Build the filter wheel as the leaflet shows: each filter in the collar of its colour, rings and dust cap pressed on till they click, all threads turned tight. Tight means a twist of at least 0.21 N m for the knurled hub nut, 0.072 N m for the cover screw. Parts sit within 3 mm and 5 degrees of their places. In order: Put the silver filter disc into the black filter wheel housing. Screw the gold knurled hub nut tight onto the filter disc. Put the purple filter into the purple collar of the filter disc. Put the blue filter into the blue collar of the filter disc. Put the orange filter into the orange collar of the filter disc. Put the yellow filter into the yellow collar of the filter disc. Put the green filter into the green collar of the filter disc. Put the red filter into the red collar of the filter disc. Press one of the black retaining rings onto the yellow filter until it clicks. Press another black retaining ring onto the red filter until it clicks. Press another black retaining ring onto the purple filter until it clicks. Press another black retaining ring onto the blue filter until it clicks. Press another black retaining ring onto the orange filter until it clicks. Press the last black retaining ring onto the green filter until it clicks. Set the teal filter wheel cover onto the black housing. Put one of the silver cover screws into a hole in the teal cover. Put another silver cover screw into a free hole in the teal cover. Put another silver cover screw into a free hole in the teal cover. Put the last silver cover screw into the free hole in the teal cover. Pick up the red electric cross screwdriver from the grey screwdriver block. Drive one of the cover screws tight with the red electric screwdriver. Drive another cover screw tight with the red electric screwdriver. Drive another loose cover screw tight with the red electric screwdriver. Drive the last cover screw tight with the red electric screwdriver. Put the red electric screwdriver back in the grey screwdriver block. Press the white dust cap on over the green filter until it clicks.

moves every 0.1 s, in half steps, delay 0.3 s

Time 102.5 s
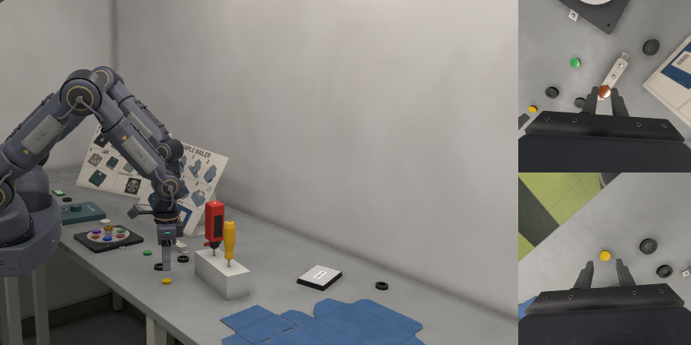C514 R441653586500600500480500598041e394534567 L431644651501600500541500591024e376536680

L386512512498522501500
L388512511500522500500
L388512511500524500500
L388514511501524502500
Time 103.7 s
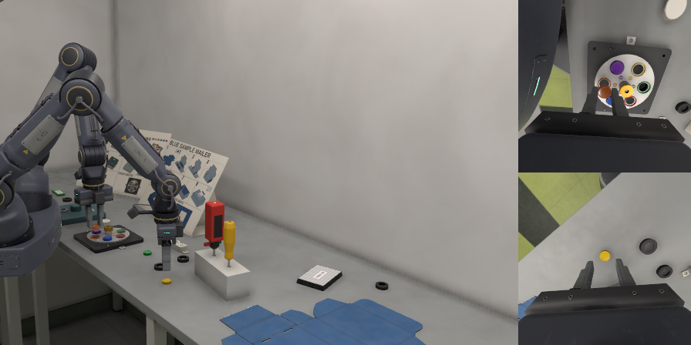C514 R441653586500600500480500598041e394534567 L372652656500600500575500566024e355520680

R498516501 L497516499
R498532501 L497532499
R500542500 L499536498
R500538500 L500526500
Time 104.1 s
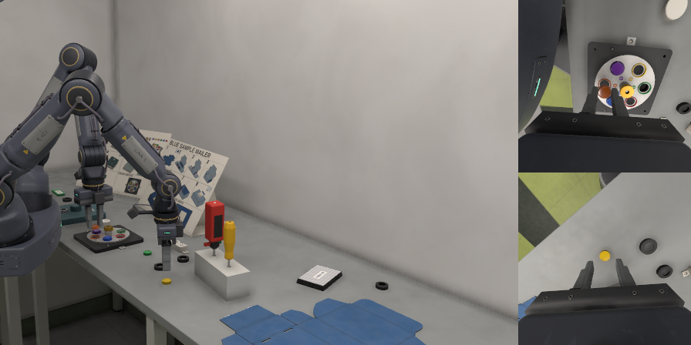C514 R441653586500600500480500598041e394534567 L371652656500600500575500566024e355521681

R498532501 L498512501
R498526501
hold
R497504499
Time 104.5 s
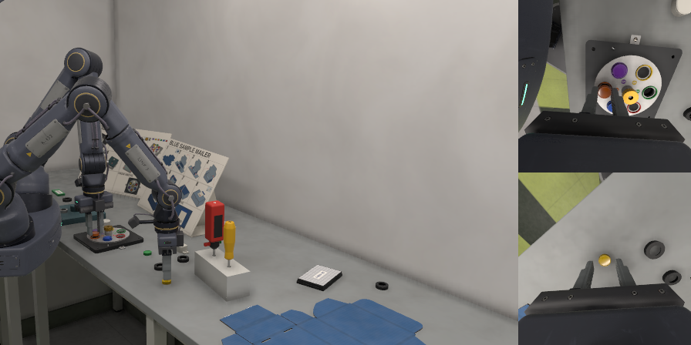C514 R441661587500600500480500598041e398539569 L372658656500600500575500566024e362524674

hold
hold
R498498501500500500478 L497502499
L497504499
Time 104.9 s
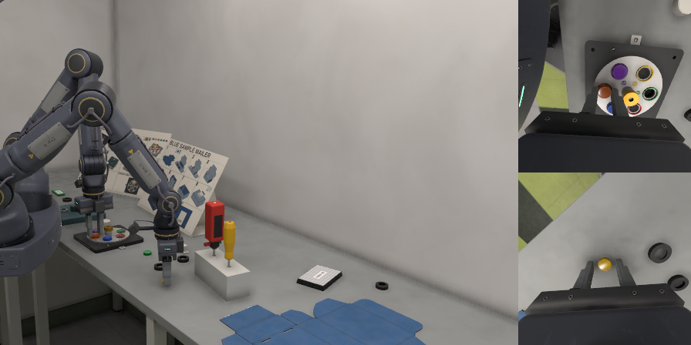C514 R441665587500600500480500598041e400541569 L372659656500600500575500566024e362524673

L499506498
L500506500
hold
hold
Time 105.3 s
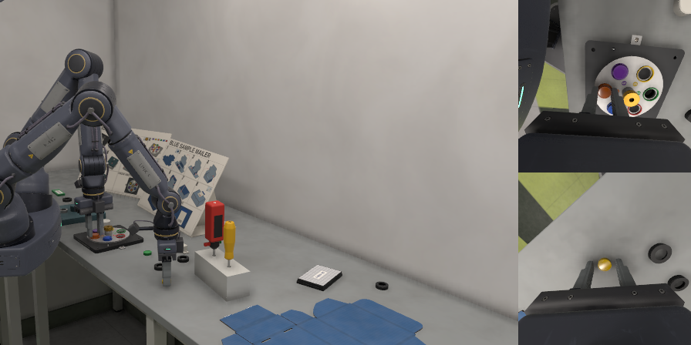C514 R441665587500600500480500598041e400541569 L371659656500600500575500566024e363524672

hold
R498498501500500500494
hold
hold
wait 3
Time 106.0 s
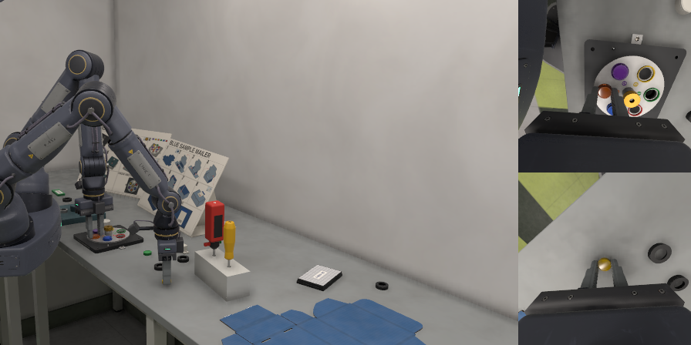C514 R441665587500600500480500598024e400541569 L372660656500600500575500566024e363525671

hold
L497500499500500500510
L497500499500500500506
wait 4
R498490501 L498486501
R498472501 L498464501
R488454515 L497458499
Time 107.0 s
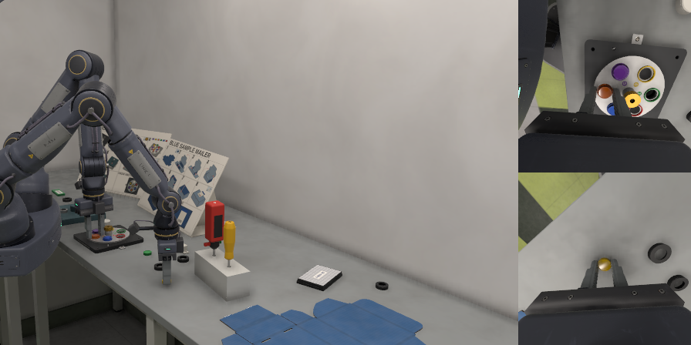C514 R441665587500600500480500598024e400541569 L372660656500600500575500566030e363525671

R470442538 L496472500
R453446564 L493476512500496500500
R442454580 L484466530500486500500
R436464589 L469460556500478500500
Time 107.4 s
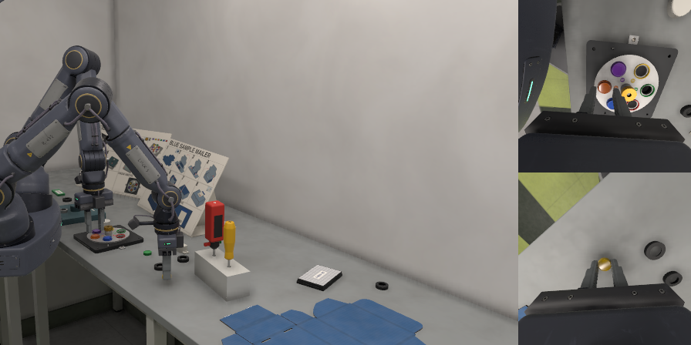C514 R440660588500600500480500598024e397538569 L372654656500600500575500566030e358522678

R435470590 L456468579500474500500
R433474591 L451476594500472500500
R431476592 L447482599500472500500
R433480591 L446486597500474500500
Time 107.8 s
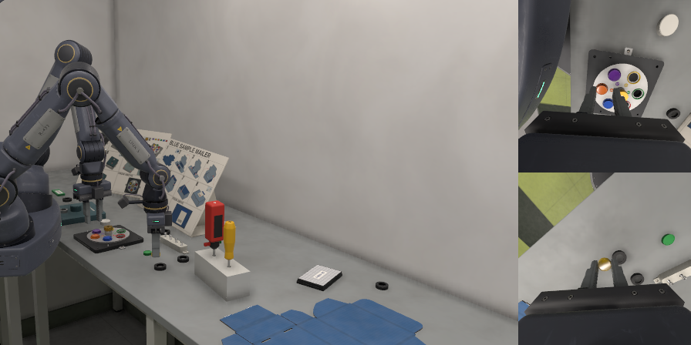C514 R429650603500600500480500598024e389530577 L368648662500600500569500572030e348518686

R432486594 L447486599503474501500
R432490594 L449486598503472501500
R433496591 L448486596501474502500
R433502591503502501500 L455486584500478500500
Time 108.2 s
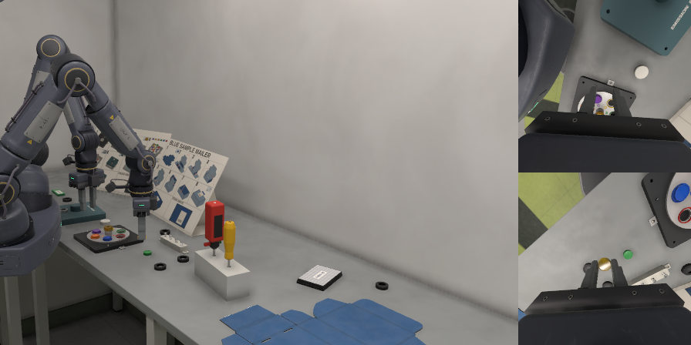C514 R415645622500600499480501598024e381526587 L358644681500600499554501584030e328515698

R432508594 L465488568502482499500
R435512590 L478492540503488501500
R433516591500500500500 L490496518
R433516591
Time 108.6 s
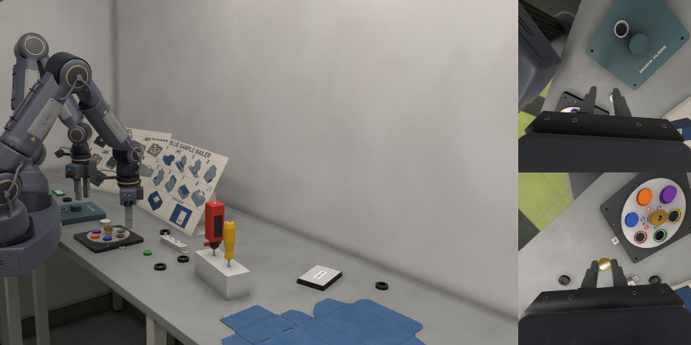C514 R401644642500600500480500598024e375526600 L348641701500600499537501593030e309514699

R435516590
R443518578
R456520557
R474516534
